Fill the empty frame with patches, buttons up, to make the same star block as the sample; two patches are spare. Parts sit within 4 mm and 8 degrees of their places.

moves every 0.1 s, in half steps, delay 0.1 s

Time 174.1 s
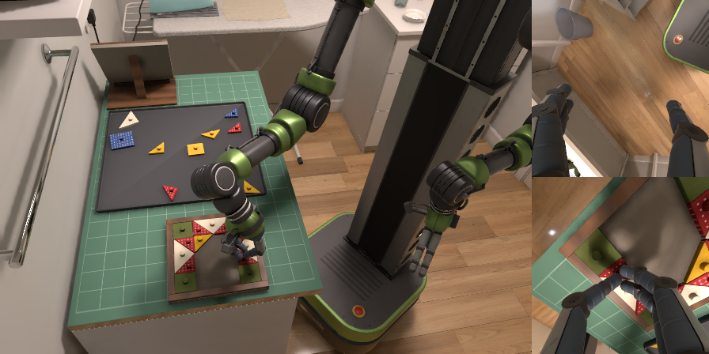C546 R495709383500600500408500540001t500490645i512509646m488509646e531656459 L608714387488590458555541573126t500575645i512426647m488426647e680650440

Rt500495501
Rt500498500i500502500
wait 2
R500486502
R500474502
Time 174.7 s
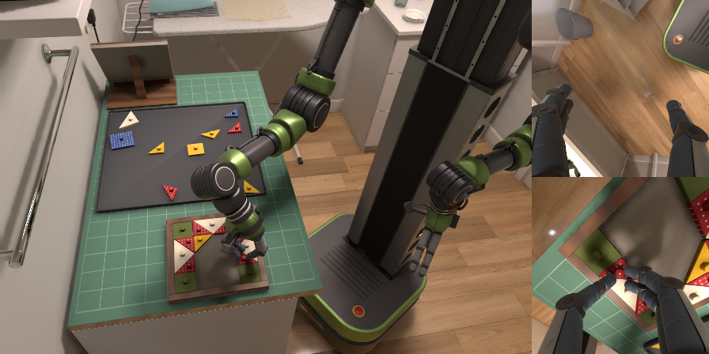C546 R495709383500600500408500540010t500486645i512513646m488513647e531656459 L608714387488590458555541573126t500575645i512426647m488426647e680650440

R498462508500504500500
R497458518500510500500
R492458539496522497500
R486462560494534491500
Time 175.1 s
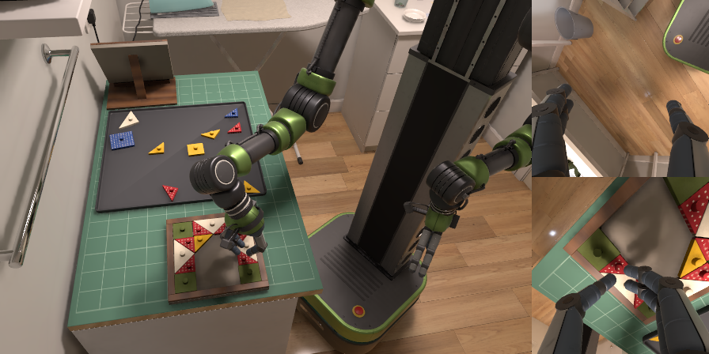C546 R494704384500600500409500543010t500486645i512513646m488513647e531657460 L608715387488590458555541573126t500575645i512426647m488426647e680650440

R483478578491544482500
R480496584487548475500
R481510576485542471500
R484516560483534470500
